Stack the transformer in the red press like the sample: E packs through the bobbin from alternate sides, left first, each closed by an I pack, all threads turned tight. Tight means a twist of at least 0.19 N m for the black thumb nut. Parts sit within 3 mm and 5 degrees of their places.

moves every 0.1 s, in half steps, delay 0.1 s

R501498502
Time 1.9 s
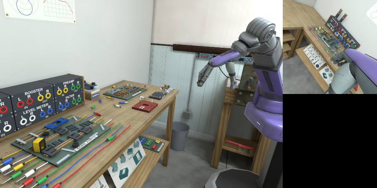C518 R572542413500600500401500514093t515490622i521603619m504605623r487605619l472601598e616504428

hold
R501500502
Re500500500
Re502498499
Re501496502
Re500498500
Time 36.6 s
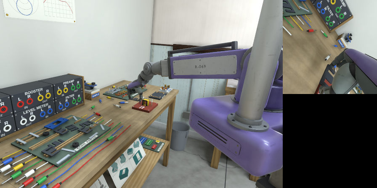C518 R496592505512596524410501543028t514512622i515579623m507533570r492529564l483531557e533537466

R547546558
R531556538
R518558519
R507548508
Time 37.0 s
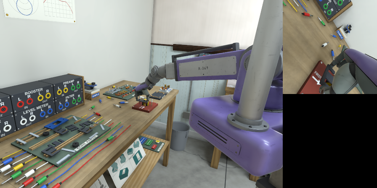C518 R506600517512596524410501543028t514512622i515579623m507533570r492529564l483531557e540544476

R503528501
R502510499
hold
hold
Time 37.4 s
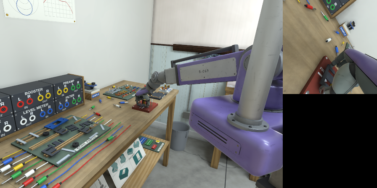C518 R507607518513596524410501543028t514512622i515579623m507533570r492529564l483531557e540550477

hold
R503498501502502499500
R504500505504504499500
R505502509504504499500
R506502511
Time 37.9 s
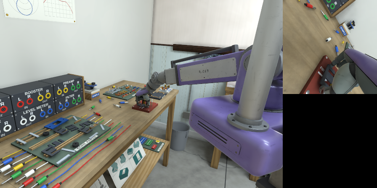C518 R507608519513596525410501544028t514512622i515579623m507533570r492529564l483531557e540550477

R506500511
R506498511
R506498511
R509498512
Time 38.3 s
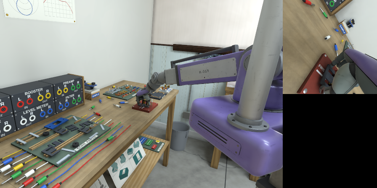C518 R508608521514596526411501545028t514512622i515579623m507533570r492529564l483531557e540551478

R509498512
R509498512
R506498511
R506498511
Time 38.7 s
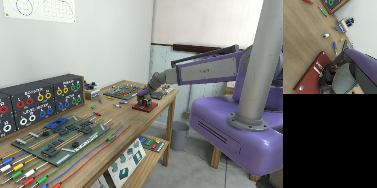C518 R509608523514596526411501545028t514512622i515579623m507533570r492529564l483531557e541551481

R506498511t501509499
R508498510
R508500510
R507502508t501508499i501490500
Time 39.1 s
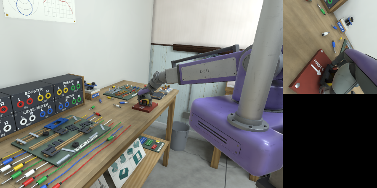C518 R510608525514596526411501545028t514512622i515579623m507533570r492529564l483531557e542551482

R505502507t500503500i500496500r500500499
Rt500499500i500500499r500501500
R502498499i500501500r499500500
Rt500499500r500500499
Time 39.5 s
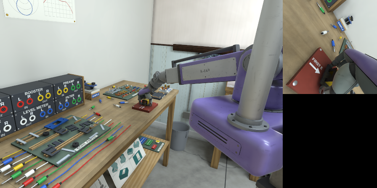C518 R511608526514596526411501545030t514511622i515580623m507533570r493529564l483531557e542551484

R501498497t500499500r500500499
Rt500497500i500504500m500500505r500500503l500500504
Rt501497500i500505500m500501506l500500505
Rm500501505r500500503
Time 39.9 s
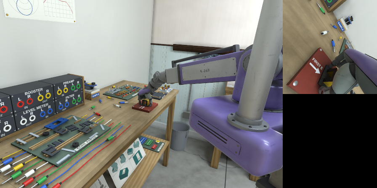C518 R511608526514596526411501545032t514510622i515582623m507533571r492529565l483531557e542551483

Rr500500502
Rt500499500
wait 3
R501484496
R499468492
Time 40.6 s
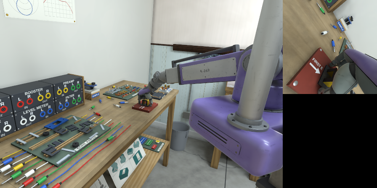C518 R511608526514596526411501545037t514507622i515586623m507533576r492529569l483531561e542551483

R499448492t500501500m500501504r499501503l500500502
R495438491t501502500m500502507l500501504
R473436474496500501500m500502507r499501503l499502504
R447442453492500503500m500501505r500501503l500502504
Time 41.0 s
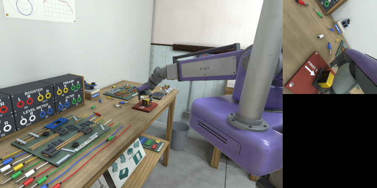C518 R510599525514596526411501545037t514508622i515586623m507534580r492530572l482531563e542544482

R425462434491500505500t500501500m500501503r500501503l500501503
R418482426489500506500m500501503r500501503
R412494421489500506500r500501503l500500502
R412496421488498507500l500500504
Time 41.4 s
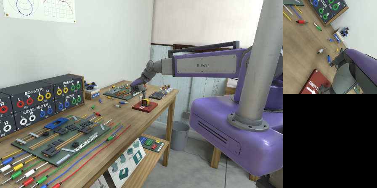C518 R496592513512597521411501545036t515509622i515586623m507536585r492531576l482533567e532537474

R412498421488498507500
R412498423488500507500l500500501
R412498423488500507500l500500501
R412498421488500507500
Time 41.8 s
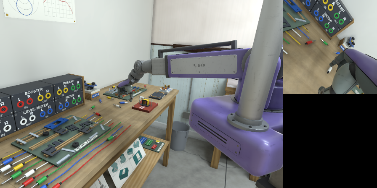C518 R478591498508599513411501545036t515509622i515586623m507536587r492532578l482532570e519536465

R414498421488500509500
R414498423490500508500
R414498423489498506500
R412498423488498507500
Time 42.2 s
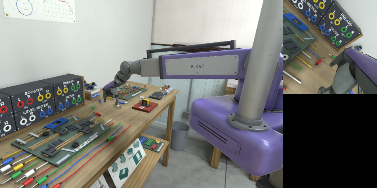C518 R460591483504600506411501545036t515509622i515586623m507536587r492532578l482532571e505536456

R412498423488500507500
R412498423488500507500
R412496421488500507500
R412496423488500509500
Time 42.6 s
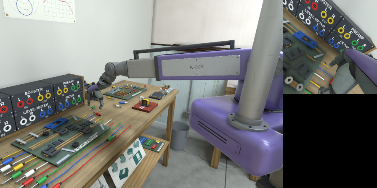C518 R442592468500600498410501544036t515509622i515586623m507536587r492532578l482532571e490537448

R412498423488500509500
R413498425488498507500
R412498421488498507500
R412498421489500506500
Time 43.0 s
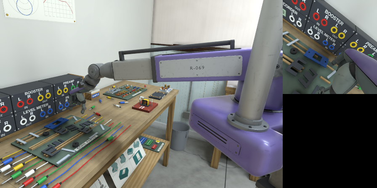C518 R423591453496599491410501544036t515509622i515586623m507536587r492532578l482532571e475537439

R414498423489500506500
R415498425488500507500
R415504425488500507500
R418514428489500506500
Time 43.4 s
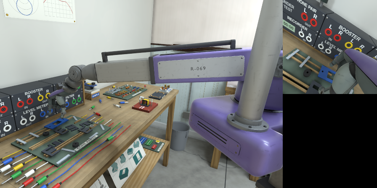C518 R405591437493598483410501544036t515509622i515586623m507536587r492532578l482532571e460538430

R434532441491500505500
R453544458493500505500
R474550475
R490544489
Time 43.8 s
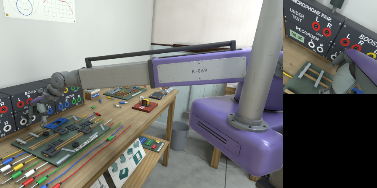C518 R391597425490597477410501544036t515509622i515586623m507536587r492532578l482532571e447544423

R499526498
R502510499
hold
hold
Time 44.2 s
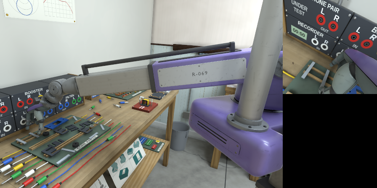C518 R389604424489597477410500544036t515509622i515586623m507536587r492532578l482532571e446550422

hold
R501508502
R501520502
R501526502
R501522502
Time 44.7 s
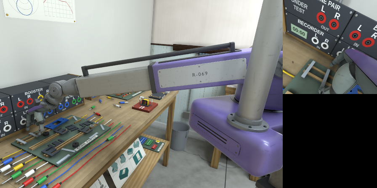C518 R389606424489597477410500544036t515509622i515586623m507536587r492532578l481532571e445552422

R501512502
hold
hold
R502498499t500502500i500496501
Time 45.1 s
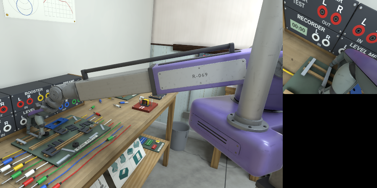C518 R389609424489597477410500544036t515509622i515586623m507536587r492532578l482532571e445555422

Rt500504500i500494501
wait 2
Rt500501500i500499500l501500500
Rt501506499i501495500m500499496r500499496l501499497
R503490501t501508499i501493500m500498496l502499496
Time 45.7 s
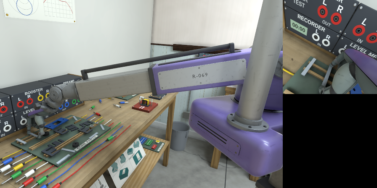C518 R389609424489597477410500544032t515511622i515581623m507536587r492532578l482532571e445555422

R502474499t501509499i501492500m500498496r500499496
R502462499t500509499i500491500m500498496r500499496l502500496
R502458499m500498496r500499496l501499496
R503468501t500509499i500490500m500499496r500499496l501499496
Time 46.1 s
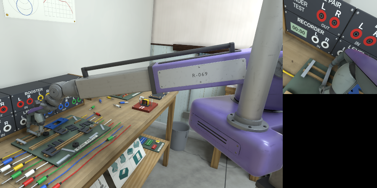C518 R389605424489597477410500544029t515513622i516581623m507534582r492530574l483531566e445552422

Rm500499496r500499496l501499496
Rm500499496r500499496l501500496
Rm500499496r500499496
Ri501491500m500499496r500499496l500500498
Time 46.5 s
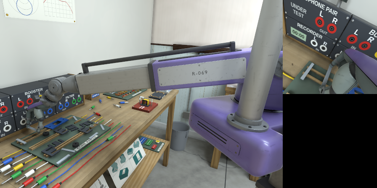C518 R389602424489597477410500544028t515513622i515580623m507532576r492529569l483530560e445548422

R502492499m500500496r500500496l500501498
R502472499
R505448502
R521428518m500501498r500500497
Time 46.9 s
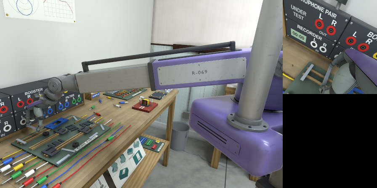C518 R389599424489597477410500544028t515513622i515580623m507532571r492529565l483531557e445547422

R543424537
R566442559
R580472573
R587492581
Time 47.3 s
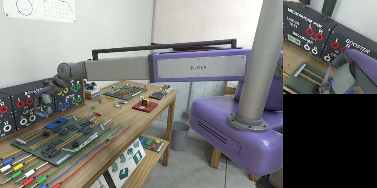C518 R398587432489597477410500544028t515513622i515580623m507533570r492529564l483531557e453536427

R589498580
R591500580
R589498580
R590498582
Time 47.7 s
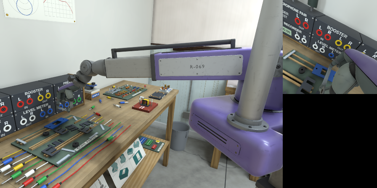C518 R416586448489597477410500544028t515513622i515580623m507533570r492529564l483531557e469535440

R590498582
R591500580
R591498580
R591498580
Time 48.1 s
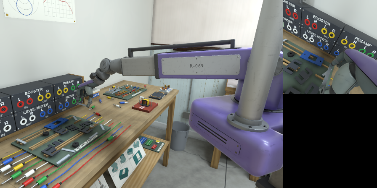C518 R434586463488597477410500544028t515513622i515580623m507533570r492529564l483531557e486535452

R589498580
R589500580
R589500580
R589498580
